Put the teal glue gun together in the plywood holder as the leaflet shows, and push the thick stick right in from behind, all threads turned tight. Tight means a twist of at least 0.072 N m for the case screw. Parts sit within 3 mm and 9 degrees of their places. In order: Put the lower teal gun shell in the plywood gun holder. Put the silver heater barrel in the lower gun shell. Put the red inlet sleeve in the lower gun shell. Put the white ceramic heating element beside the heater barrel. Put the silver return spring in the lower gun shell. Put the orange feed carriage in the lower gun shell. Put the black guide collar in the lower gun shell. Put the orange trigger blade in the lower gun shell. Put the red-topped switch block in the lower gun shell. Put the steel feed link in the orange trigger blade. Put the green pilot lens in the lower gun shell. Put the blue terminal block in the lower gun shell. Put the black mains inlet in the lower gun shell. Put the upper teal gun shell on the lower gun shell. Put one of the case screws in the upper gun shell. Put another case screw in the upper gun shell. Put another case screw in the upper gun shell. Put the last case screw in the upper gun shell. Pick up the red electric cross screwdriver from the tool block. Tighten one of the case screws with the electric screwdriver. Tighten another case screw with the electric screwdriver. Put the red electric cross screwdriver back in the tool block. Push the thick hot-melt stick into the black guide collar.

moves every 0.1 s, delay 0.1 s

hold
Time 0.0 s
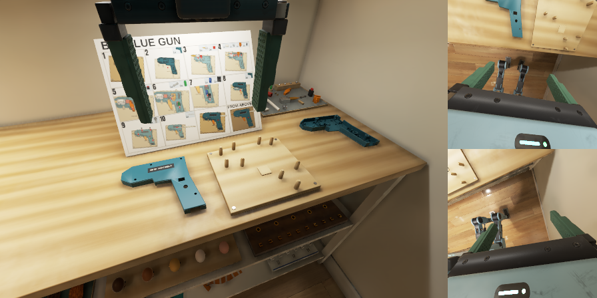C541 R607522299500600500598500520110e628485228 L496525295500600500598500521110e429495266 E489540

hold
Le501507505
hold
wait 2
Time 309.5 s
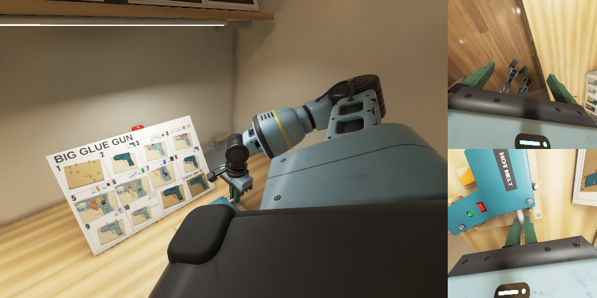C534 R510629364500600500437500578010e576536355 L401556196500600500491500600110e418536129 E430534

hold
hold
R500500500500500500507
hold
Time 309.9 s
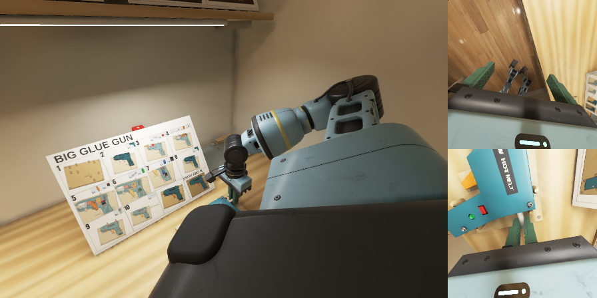C534 R509629363500600500437500578014e575537355 L401556196500600500491500600110e418536129 E430534

hold
hold
hold
R500494500
R500486500e506499496
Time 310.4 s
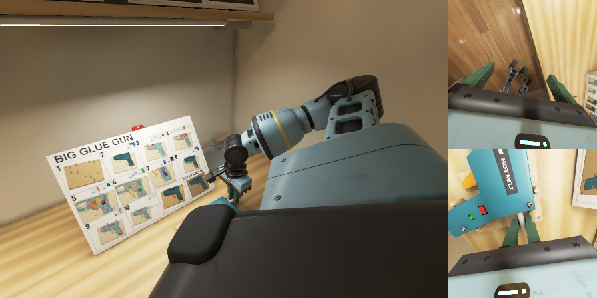C534 R509628363500600500437500578017e576536355 L401556196500600500491500600110e418536129 E430534

R500474498e510497493
R501462495500500500540e515492489
R504456486500500500540e517490486
R507457477499500500540
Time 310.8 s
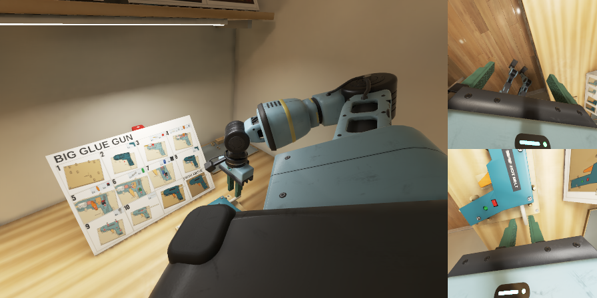C534 R510613360500600501437500578039e582533350 L401555196500600500491500600110e419536129 E430534

R507463475499500500540
R507469478500500500540
R506476483500500500540
R504484488499500499527
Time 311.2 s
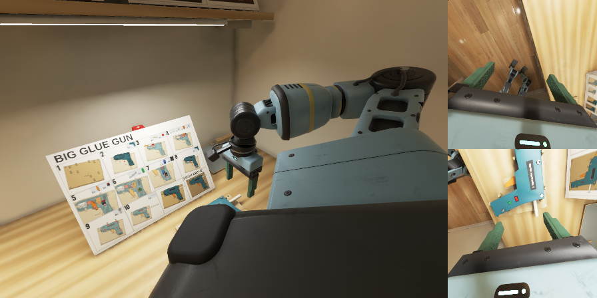C534 R513599351500600501437499578097e589529344 L401556196500600500491500600110e418536129 E430534

R501492494
R500497498
hold
hold
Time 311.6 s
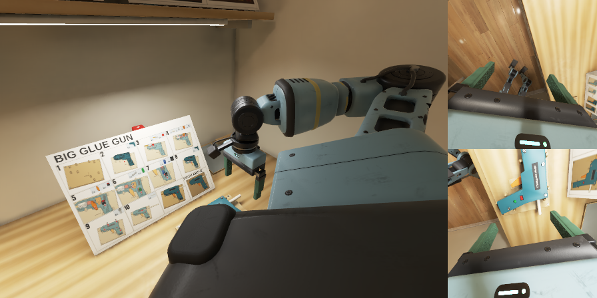C534 R514596349501600500437501578110e589529344 L401556196500600500491500600110e419536129 E430534

hold
hold
hold
hold
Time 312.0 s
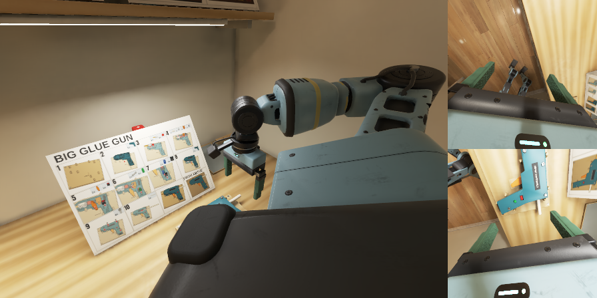C534 R514596349501600500437501578110e589529344 L401556196500600500491500600110e419536129 E430534

hold
hold
hold
hold
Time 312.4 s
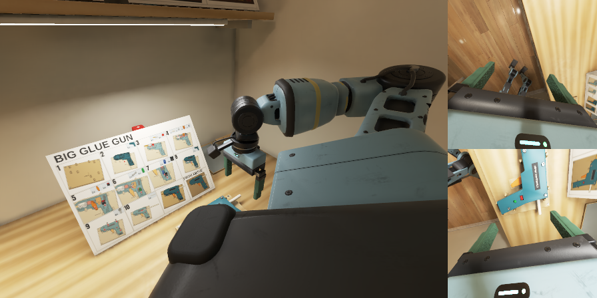C534 R514596349501600500437501578110e589529344 L401556196500600500491500600110e418536129 E430534

done
